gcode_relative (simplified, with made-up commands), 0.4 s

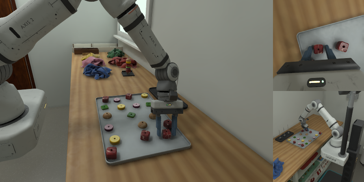R 612 -163 24, -9 -37 -92, -98 20 1, 46. Base. Camera 334 -575 412, 31 85 -42, 94 -33 4

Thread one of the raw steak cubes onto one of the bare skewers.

G91 G1 X0.3 Y-0.1 Z-0.4 A0.4 B-0.3 C0.1 S27.4
